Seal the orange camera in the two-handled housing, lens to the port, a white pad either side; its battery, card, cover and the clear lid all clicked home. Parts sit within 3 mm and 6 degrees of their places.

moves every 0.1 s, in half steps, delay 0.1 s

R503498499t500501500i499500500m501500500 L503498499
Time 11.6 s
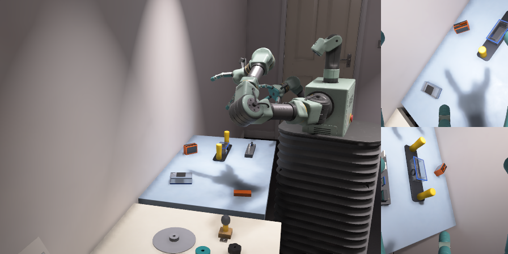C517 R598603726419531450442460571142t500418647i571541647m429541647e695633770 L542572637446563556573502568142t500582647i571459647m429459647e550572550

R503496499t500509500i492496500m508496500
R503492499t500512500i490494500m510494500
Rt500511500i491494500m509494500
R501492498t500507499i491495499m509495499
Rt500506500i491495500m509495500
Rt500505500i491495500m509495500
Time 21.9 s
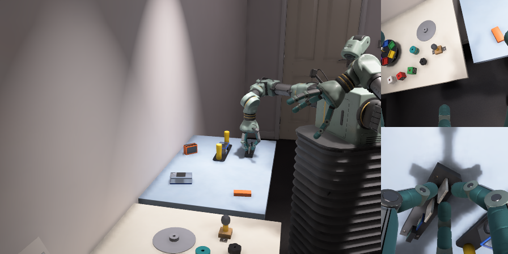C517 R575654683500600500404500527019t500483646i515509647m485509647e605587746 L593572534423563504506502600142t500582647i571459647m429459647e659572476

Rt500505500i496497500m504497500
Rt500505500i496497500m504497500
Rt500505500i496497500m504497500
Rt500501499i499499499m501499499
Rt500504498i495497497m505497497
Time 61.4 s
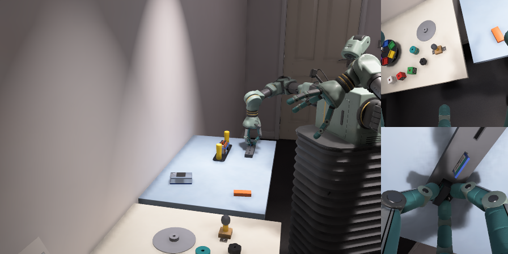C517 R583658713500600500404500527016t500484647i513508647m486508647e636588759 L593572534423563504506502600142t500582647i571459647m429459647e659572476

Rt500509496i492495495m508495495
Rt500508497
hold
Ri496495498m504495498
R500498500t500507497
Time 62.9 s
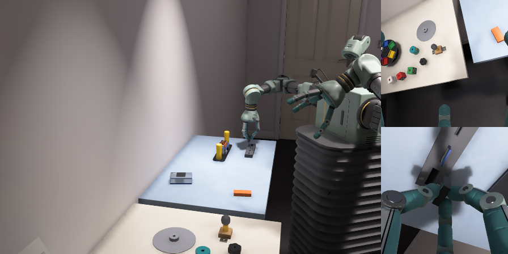C517 R578647711495600502404495527010t500485647i509507645m490507646e632586758 L593572534423563504506502600142t500582647i571459647m429459647e659572476

R422462463519500548500
R414468456512500537500
R403470451501500520500e414472463
R403474451492500494500e400464451
R412478456486500474500
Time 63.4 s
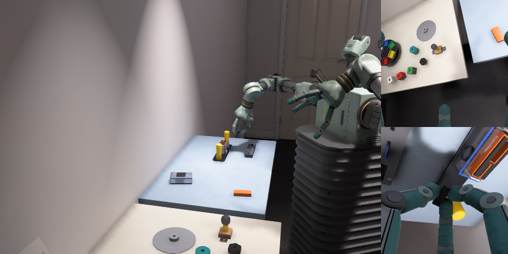C517 R561640705471595512408469525009t500485647i509507645m491507645e620583754 L593572534423563504506502600142t500582647i571459647m429459647e659572476

R424482462484500458500
R433486463483500453500
R437492461484498451500m503495498
R440502460487498458500
R454516468491500470500
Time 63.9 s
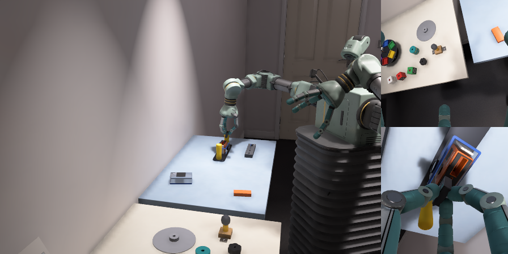C517 R547638697493600503404493527009t500485647i509507645m491507645e602577744 L593572534423563504506502600142t500582647i571459647m429459647e659572476

R471526479m504495497
R489524491
hold
hold
hold
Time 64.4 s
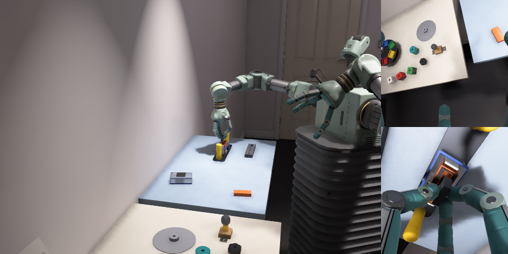C517 R541641693507600499404507527009t500485647i509507645m491507645e593576737 L593572534423563504506502600142t500582647i571459647m429459647e659572476

hold
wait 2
R503498499498498499500
R501502498497498498500
R501504498495496497500
R501508498
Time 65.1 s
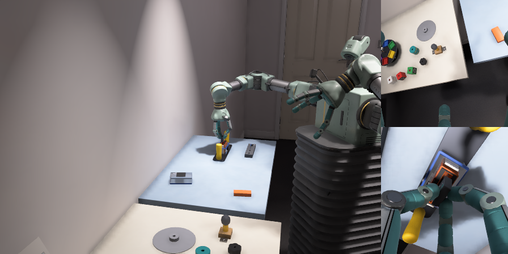C517 R541642693507600498404507527009t500485647i509507645m491507645e593576737 L593572534423563504506502600142t500582647i571459647m429459647e659572476

R501510498
R503512499
R503512499
R503512499
R503510499
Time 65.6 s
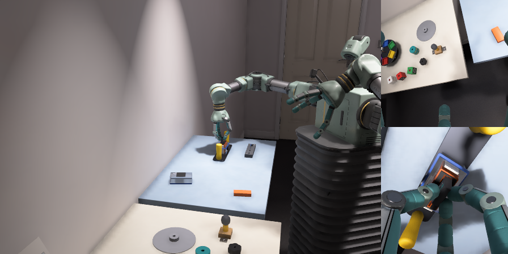C517 R541644693508600497404509525009t500485647i509507645m491507645e593578736 L593572534423563504506502600142t500582647i571459647m429459647e659572476

hold
hold
hold
hold
hold
